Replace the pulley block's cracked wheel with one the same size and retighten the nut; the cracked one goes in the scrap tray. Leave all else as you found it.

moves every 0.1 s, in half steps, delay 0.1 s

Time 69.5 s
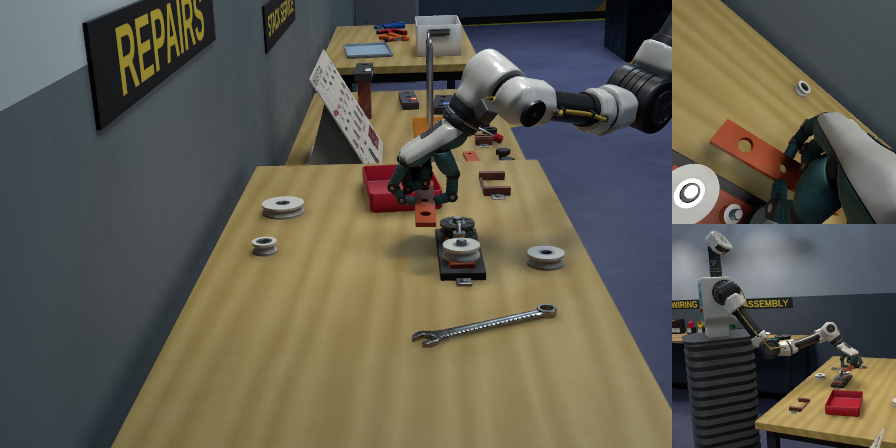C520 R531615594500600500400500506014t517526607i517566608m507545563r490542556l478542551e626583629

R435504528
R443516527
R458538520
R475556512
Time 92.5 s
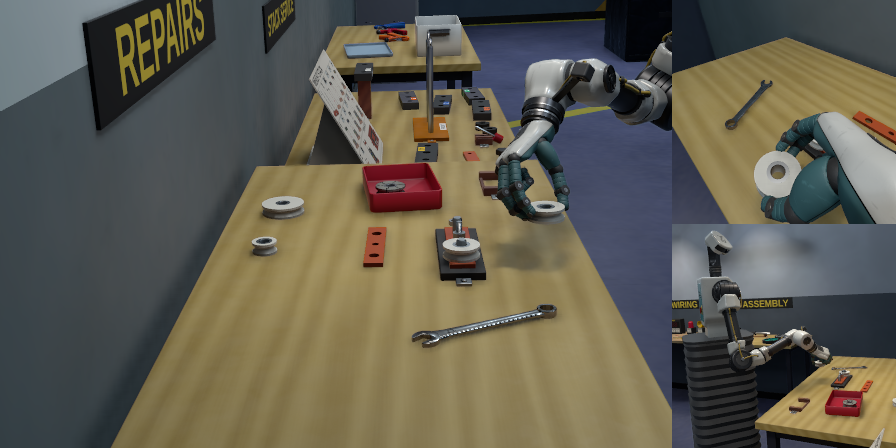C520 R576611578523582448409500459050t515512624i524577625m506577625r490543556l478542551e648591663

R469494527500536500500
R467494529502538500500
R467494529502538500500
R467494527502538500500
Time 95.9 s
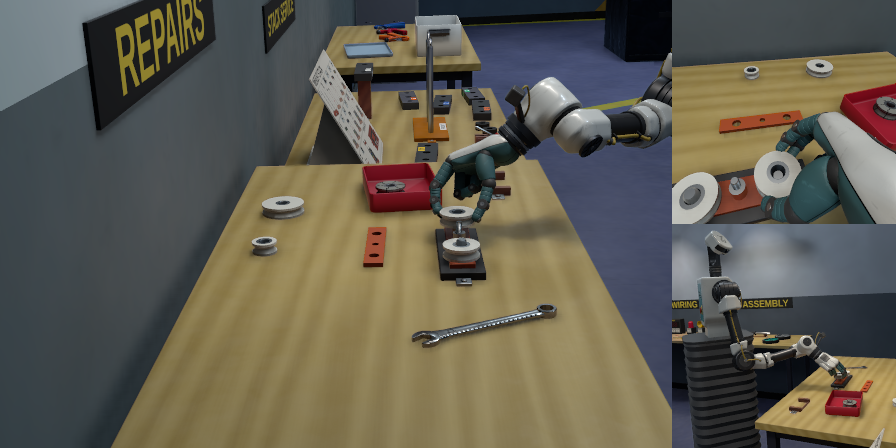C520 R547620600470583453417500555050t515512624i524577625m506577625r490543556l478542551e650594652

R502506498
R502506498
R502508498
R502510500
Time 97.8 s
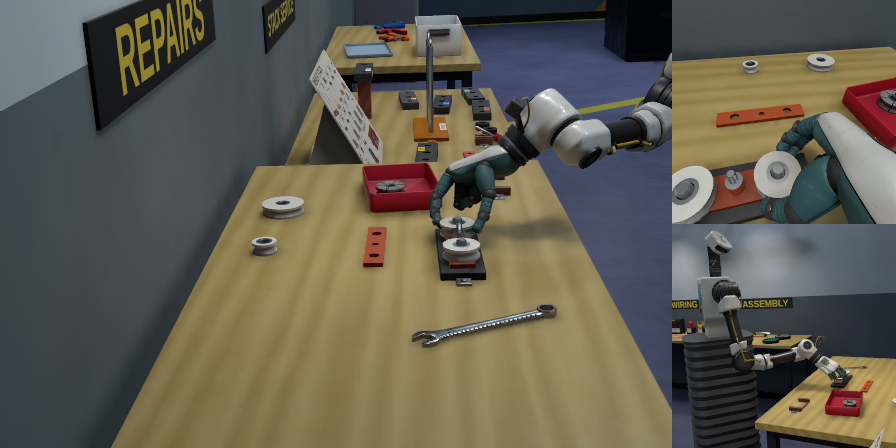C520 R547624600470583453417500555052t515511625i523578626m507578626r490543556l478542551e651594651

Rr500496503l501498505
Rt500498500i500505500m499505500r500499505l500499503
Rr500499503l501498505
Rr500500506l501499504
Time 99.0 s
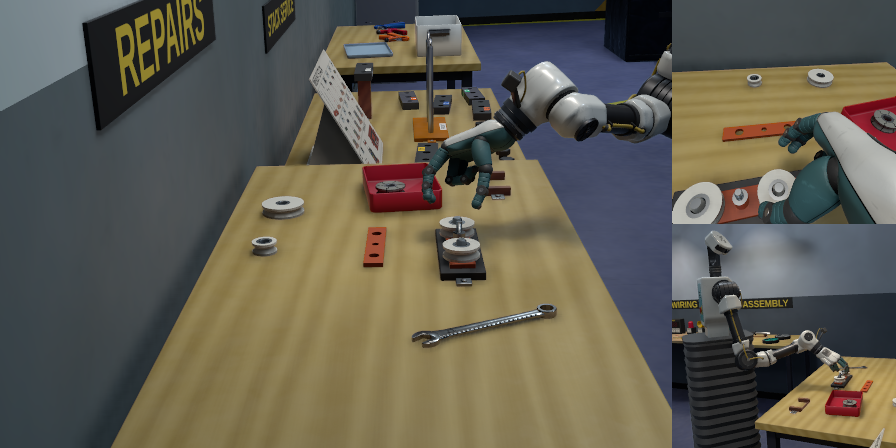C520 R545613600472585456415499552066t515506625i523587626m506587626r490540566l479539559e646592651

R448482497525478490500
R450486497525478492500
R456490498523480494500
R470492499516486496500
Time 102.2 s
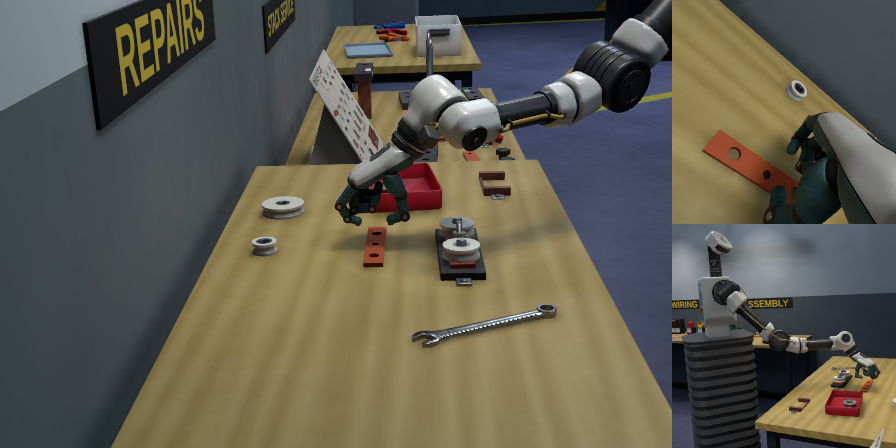C520 R514625601500600501400500507024t516519607i516574608m506543574r490540566l478539559e614573627

R504532498498504500500
R504544496498504500500
R504542498
R502528500
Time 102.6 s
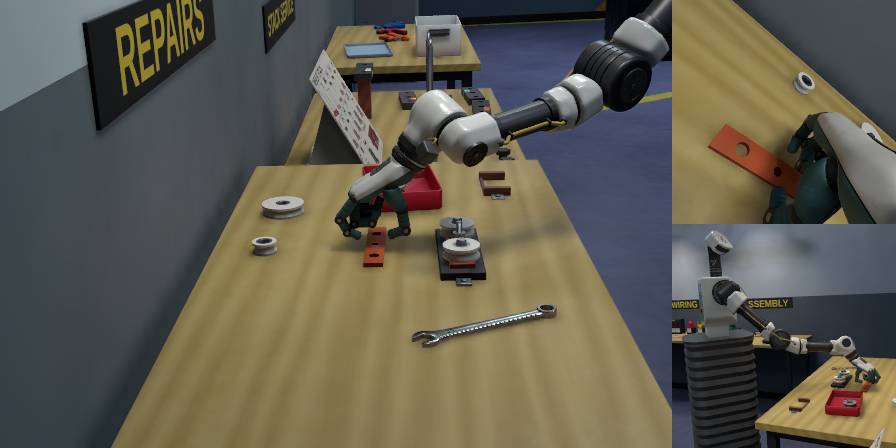C520 R514632600500600500400500509025t516519607i516575608m506543575r490540566l478539560e614573625

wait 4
R504496500
hold
hold
Rt501505500i501495500
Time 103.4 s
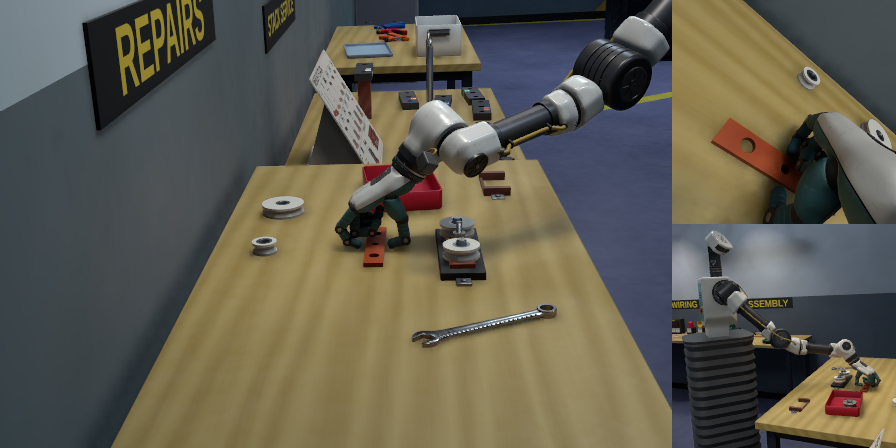C520 R514635601500600500400500509025t516519606i516575607m506543575r490540566l478539560e614572624

hold
hold
Ri500495501
hold
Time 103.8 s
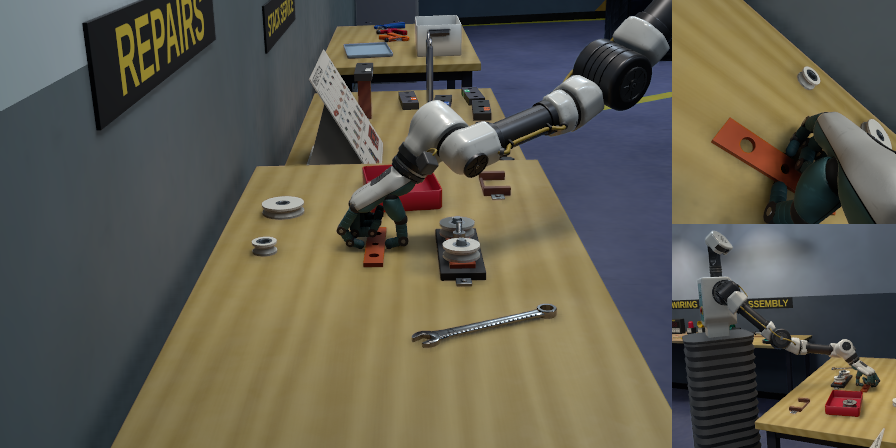C520 R514635601500600500400500509018t517523607i517570607m506543575r490540566l478539560e614572624

Rt500502500i500495500
Rt500498500i501495500
Rt500501499i501497499m500500499l501500499
R504496500t500505498i501494497m500500497r500500497l501500498
Rt500510497i501492496l501500497
Rt500510497m500500497r500500497
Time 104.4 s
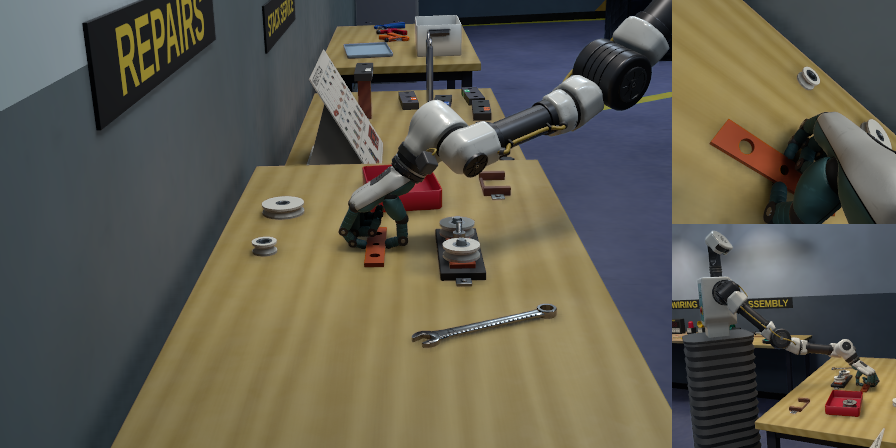C520 R514635601500600500400500509016t517524606i518565608m506544574r490540566l479539559e614572624

Rt501511497i502489496m500500497r500500497l501500497
Rm500500497r500500497
Rm500500497r500500497l500500498
Rm500500497r500500497l500500498
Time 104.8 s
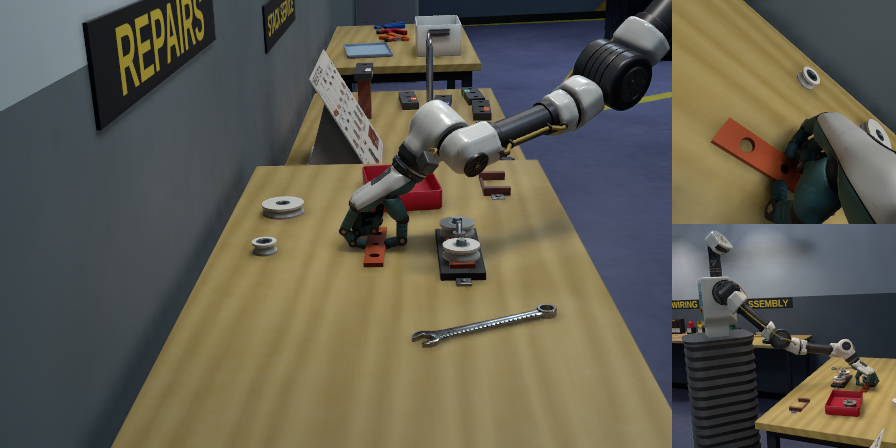C520 R514635601500600500400500509015t517525607i518566608m506544570r490540562l479539556e614572624

hold
Rm500500497r500501497l500501498
hold
R504494500m500500497l500501498
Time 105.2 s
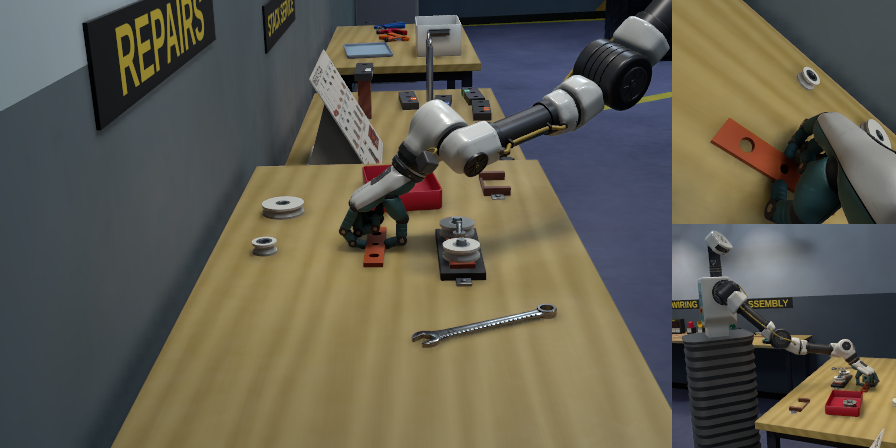C520 R514635601500600500400500509014t517525607i518566608m506544566r490540558l479540553e614572624

R504490500
R504484500m500501498r499501499l500501499
R502476500
R502466500
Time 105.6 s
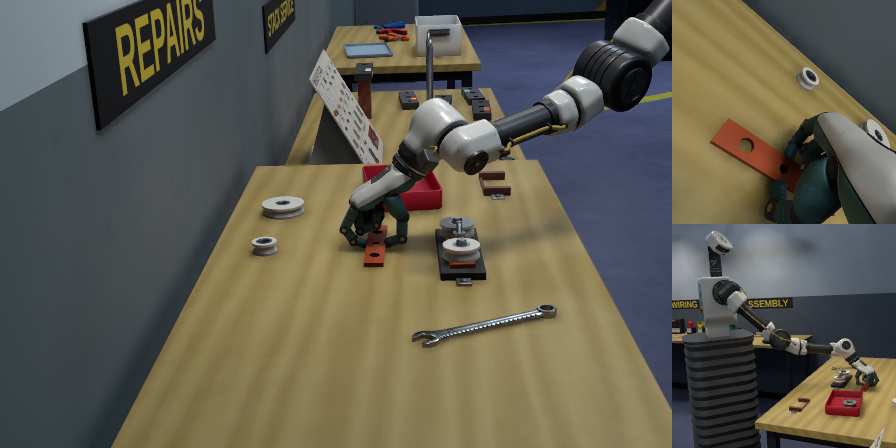C520 R514634601500600500400501509015t518525607i518566609m506544563r490541557l478541552e614573625

R502454500t500510495r500502499l500501499
R504438498
R508426497
R523430492
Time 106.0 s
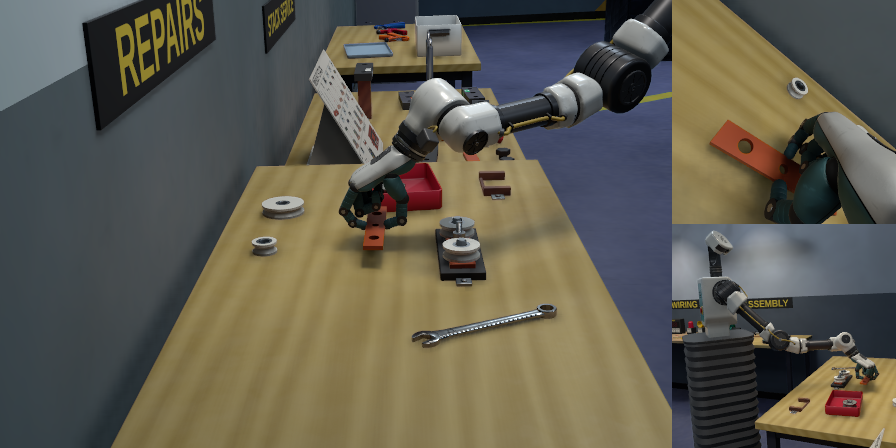C520 R514625600500600500400500509015t518525607i518566609m506545563r490543556l478542551e615574627

R544448484
R563470476
R571484471500498500500
R571494471
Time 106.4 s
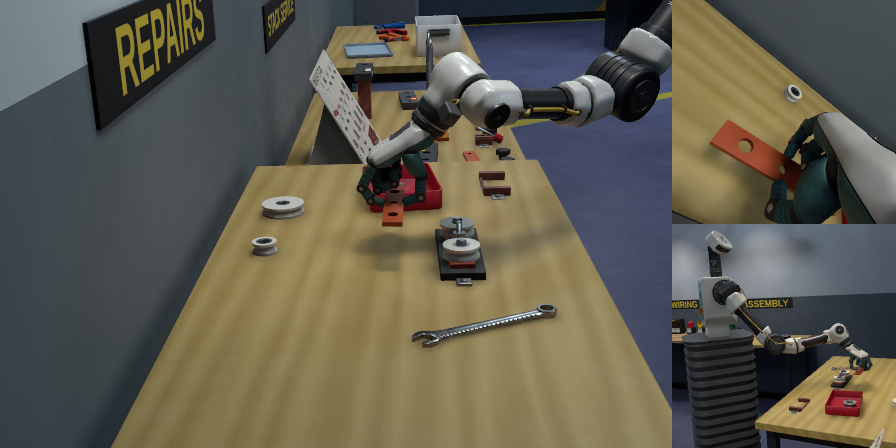C520 R523616597500600500400500509015t518525607i518566609m506545563r490543556l478542551e619578629

R573500471
R571498473
R573498473500498500500
R563500474
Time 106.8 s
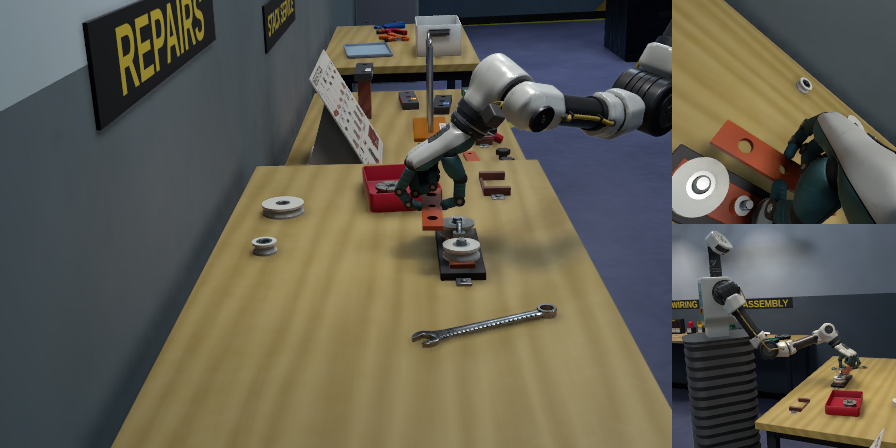C520 R538617591500600500400500508015t518525607i518566609m506545563r490543556l478542551e630585629

R548506480
R529506489
R515502495
hold
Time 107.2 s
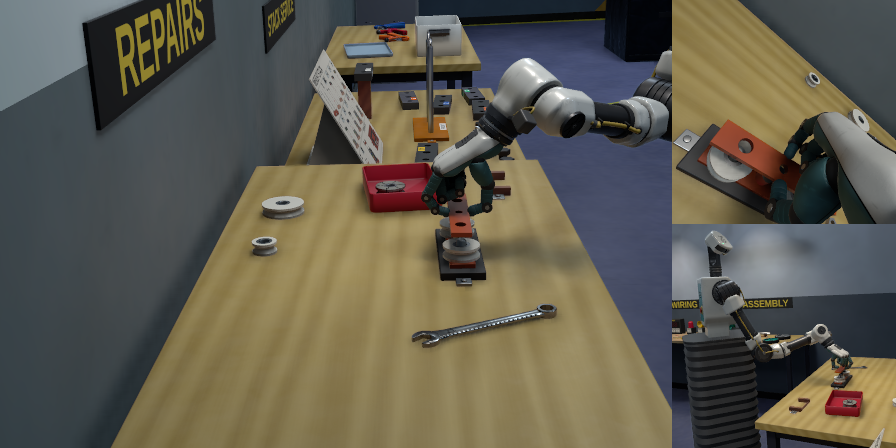C520 R546618588500600500400500507015t518525607i518566609m506545563r490543556l478542551e638588627

hold
hold
R502496500
R502500500494498501500
R500504502488496501500
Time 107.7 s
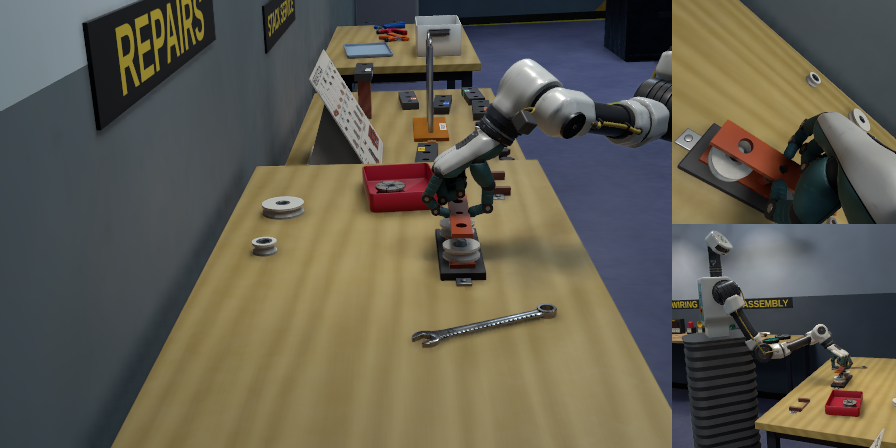C520 R546619588500600500400500507015t518525607i518566609m506545563r490543556l478542551e638589626

R502506502
R502506502496498502500
R502506500
R502506500
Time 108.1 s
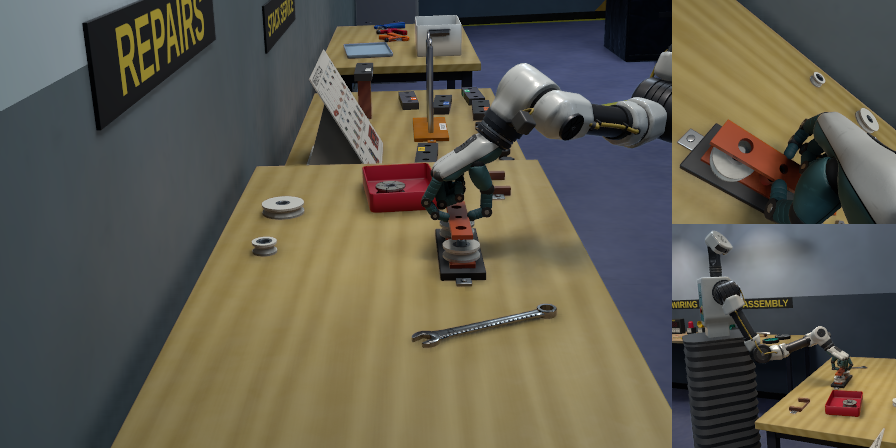C520 R546621588499600494400500505015t518525607i518566609m506545563r490543556l478542551e639589630

R502508498
R502508498
R502508500
R502508500
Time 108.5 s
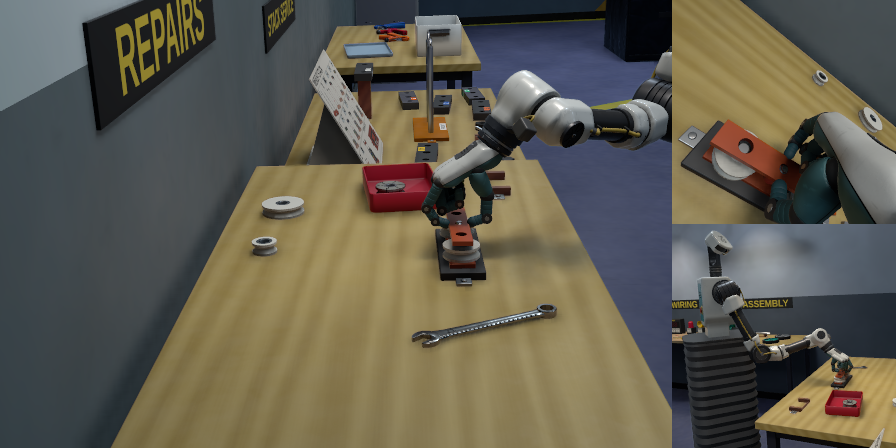C520 R546623588499600494400499505015t518525607i518566609m506545563r490543556l478542551e639590630

R502508500
R502494500
hold
hold
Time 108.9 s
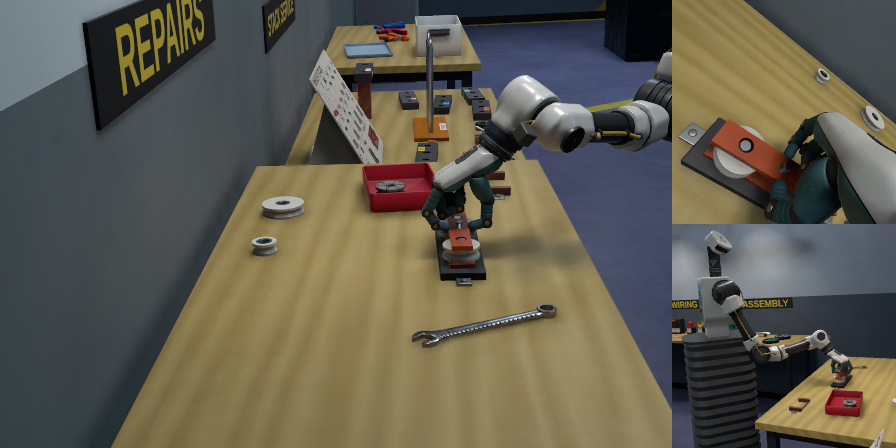C520 R546625588499600494400499505015t518525607i518566609m506545563r490543556l478542551e639590630

hold
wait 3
R502498500
R502502498500502500500
R502506498
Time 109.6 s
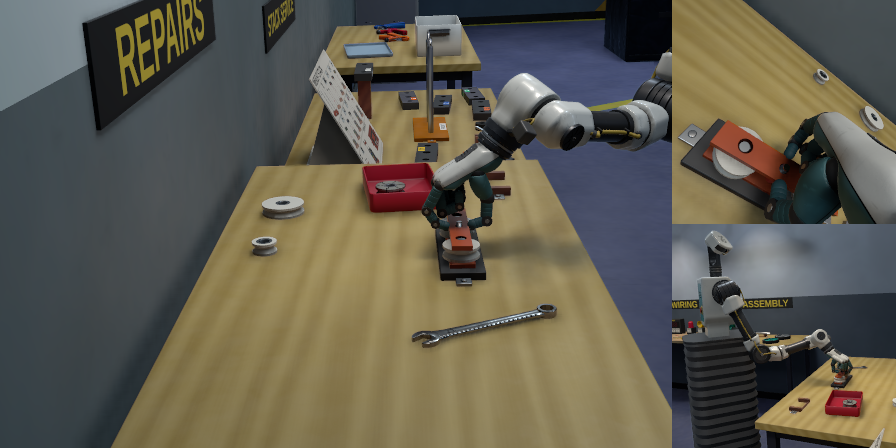C520 R546624588499600494400499505015t518525607i518566609m506545563r490543556l478542551e639590630

R502506498
hold
R502504500500500500500
hold
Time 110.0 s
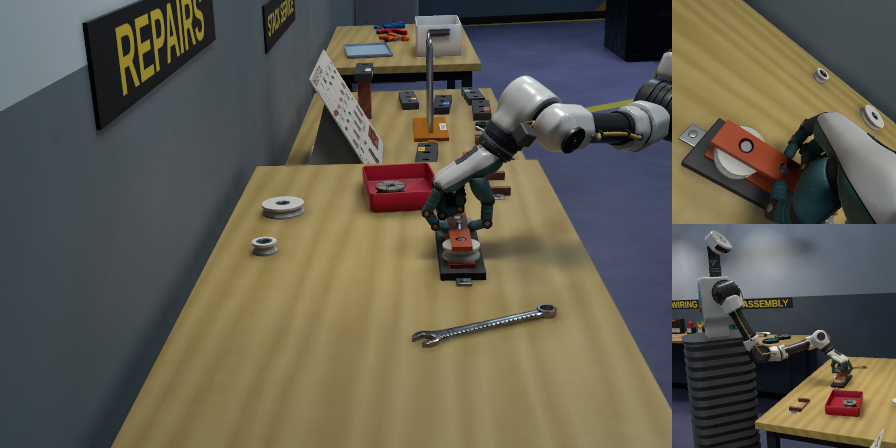C520 R546625587498600493400499506015t518526607i518566609m506545563r490543556l478542551e639590630

hold
R500496498500500500500
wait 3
R502496498
hold
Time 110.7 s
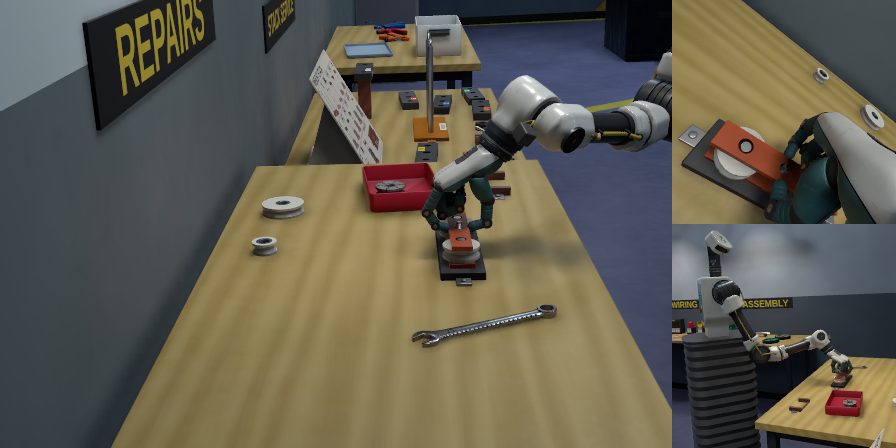C520 R546625587498600493400499506015t517525607i518566609m506545563r490543556l478542551e640590630

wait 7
R502500500t501505498i501494497
R502504500t501500500i500499500
R502506502t500498500i500502500
Rt499495500i500504500
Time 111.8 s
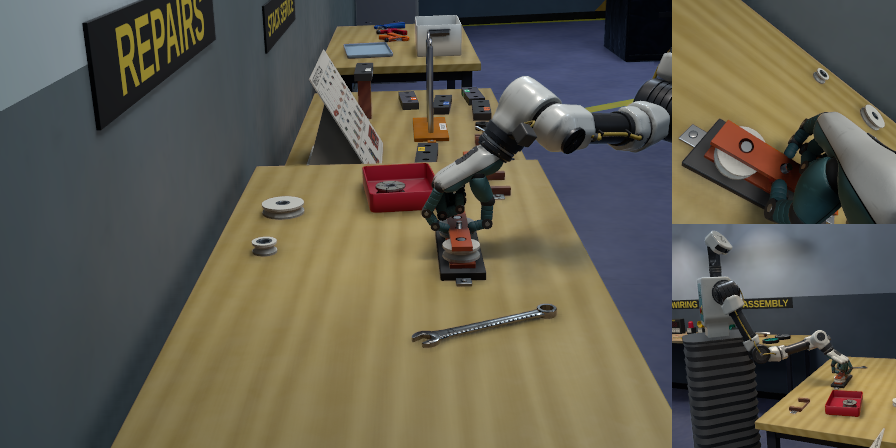C520 R546625587498600493400499506015t518525607i518567609m506545563r490543556l478542551e640590630

Rt499495500i500504500
hold
Rt500501500i499502500m500499505r500500503l500499501
Ri499501499m500500506r500500504l501498505
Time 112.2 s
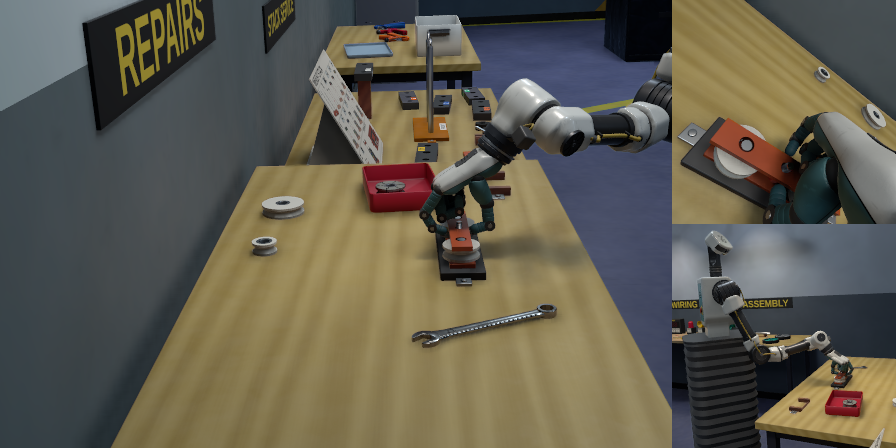C520 R546626588499600493400499506023t517520607i518571609m506545563r490543556l478542551e640590630

Rm500500506r500498504l500498504
Rm500500506r500497506l501498506
R502486498m500499505r500498505
R502464498m500499504r500499505l501499504
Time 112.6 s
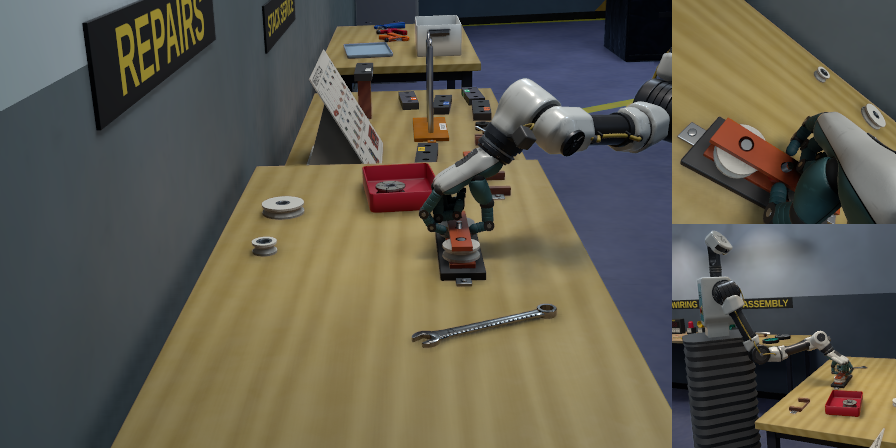C520 R546626588499600493400499506020t517522607i517572608m506544571r490541562l478539556e640590630

R502450516502496500500m500500502r500500502
R504450545502488500500r500500502
R507466577504480498500r500500501
R507482597506474499500
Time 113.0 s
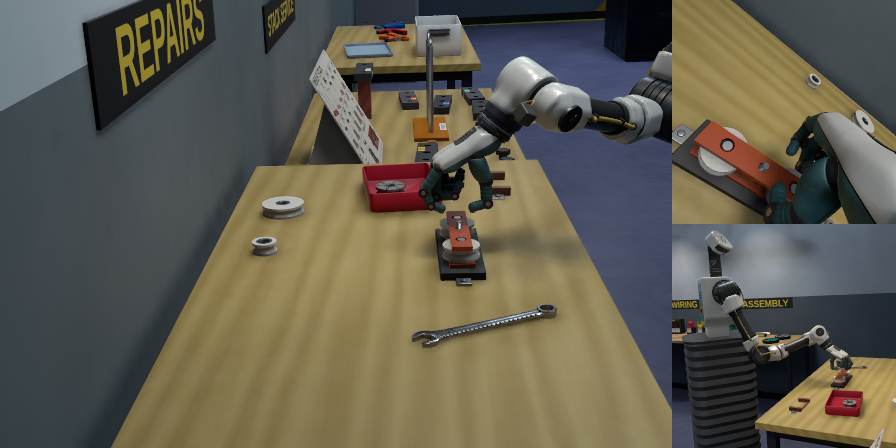C520 R546617593499600494400499501020t517522607i517572608m506544574r490540566l479539559e638590634

R510496611506472499500
R510500611506470501500
R511512599504472500500
R508532581504478498500
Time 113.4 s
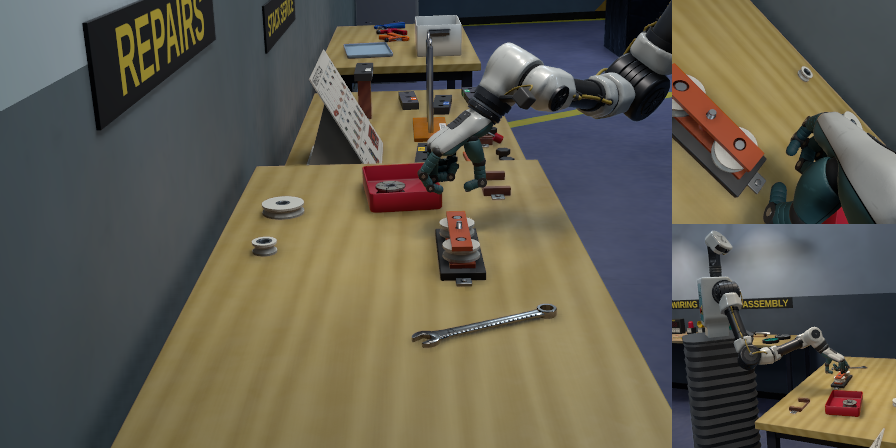C520 R547617616500600499402499480020t517522607i517572608m506544574r490540566l479539559e636586664

R507550555502486498500
R504554524
R502542504500498500500
hold
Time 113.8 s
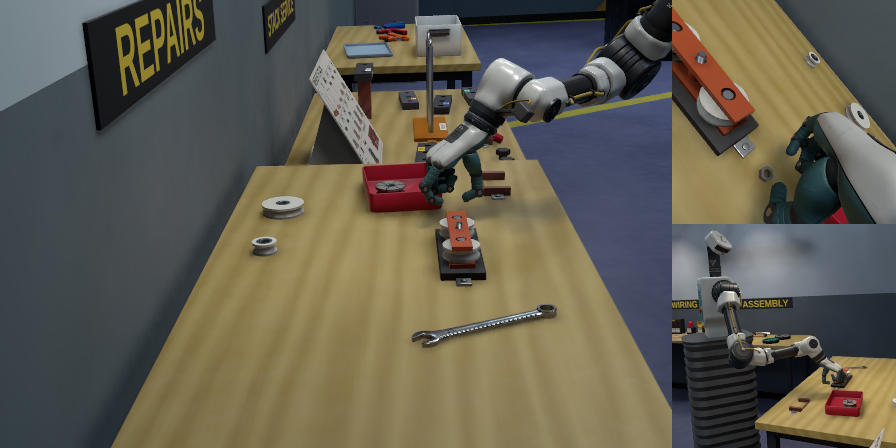C520 R549627626501600500404501472020t517522607i517572608m506544574r490540566l479539559e637579680

R500502498
hold
hold
hold
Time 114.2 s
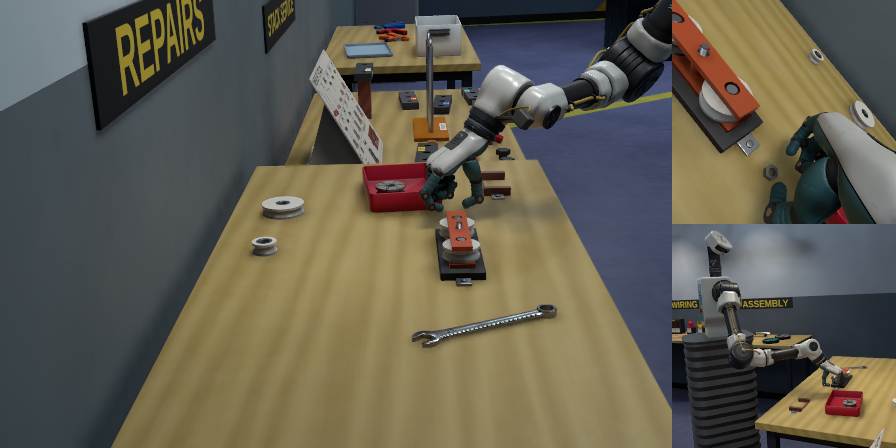C520 R548629626501600500404501472020t517522607i517572608m506544574r490540566l479539559e638580679

hold
R500498496
R498498496
hold
hold
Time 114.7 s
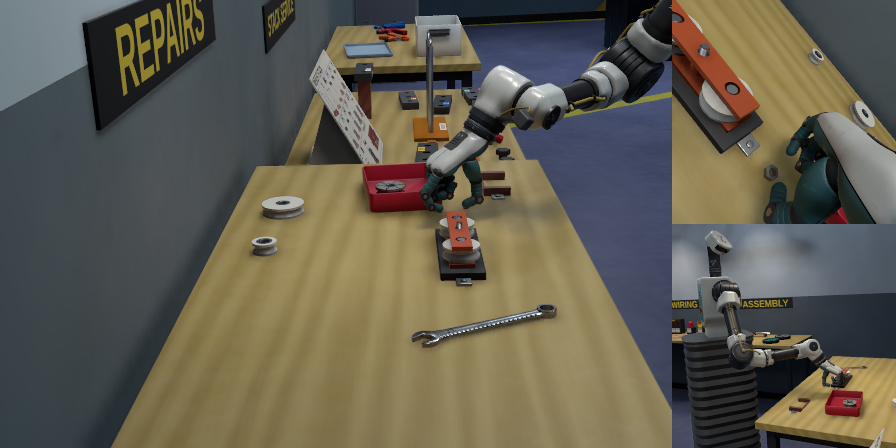C520 R548629626501600500404501472020t517522607i517572608m506544574r490540566l479539559e638581679

hold
R504510498500510502500t500501499i500498499
R504522496500518502500t500505498i501495498m500500499r500500499l500501499
R504530496500516502500t500501499i500498499m500500501r500499500l500501500
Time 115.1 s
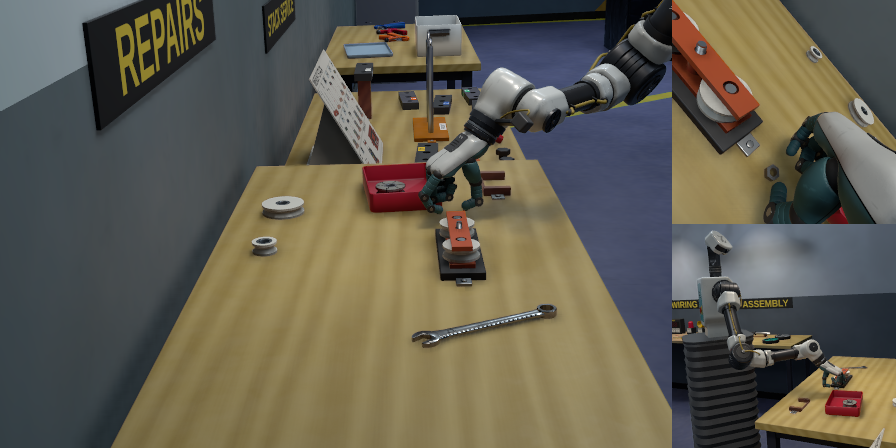C520 R548631626500600500403500476019t517523606i517571607m506544574r490540566l479539559e638581678

R502526496t500505499i501496499m500500499r500500498l500501499
R502516498t500499501i500500501m500500501r500500501l500500501
Rt500504499i500496499m500500498r500501498l500500499
Rt500499501i500499501m500500501r500500501l500499501
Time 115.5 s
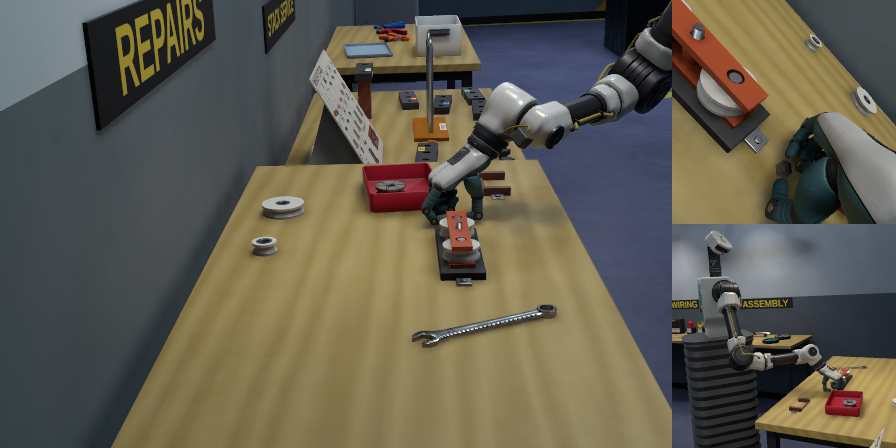C520 R549635625499600500402499481014t517526606i517567607m506544574r490540565l478539559e641585673

Rt500504499i500495499m500500498r500500499l501500499
Rt500499501i500502501m500500501r500500501l501500501
Rt500504501i500496501r500500501
R500496498l500500501
hold
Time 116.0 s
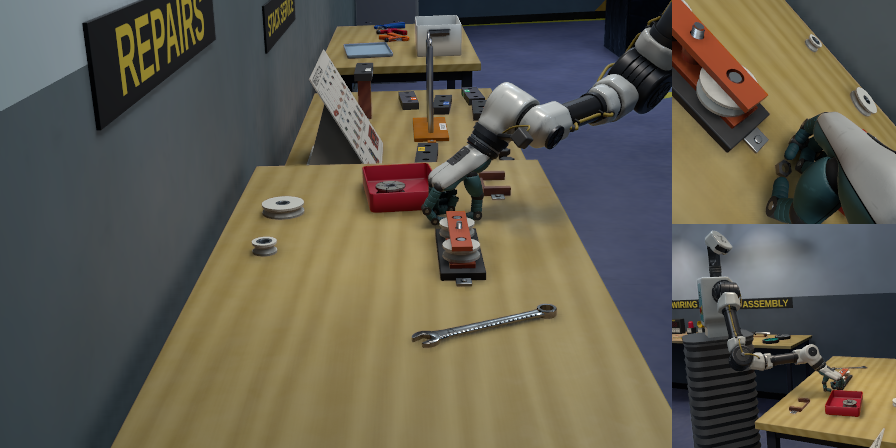C520 R549635625499600500402499481011t517528606i518566607m506543573r490540566l479539559e641585673

Rt501503500i501495500
Rt501503500i501495500
Ri500495500
Rt500500499i500499499
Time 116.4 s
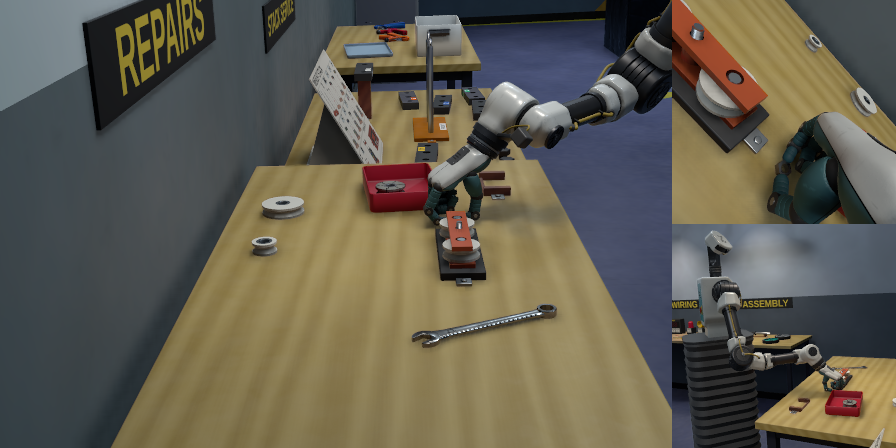C520 R548635625499600500402499481005t518532607i518560608m506543574r490540566l479539559e641585673

Rt500503497i501497497m500500498r500500498l500500498
Rt500506496i501495496m500500497r500500497
Rm500500497l501500497
Rt500506497i501493497m500500497r500500497
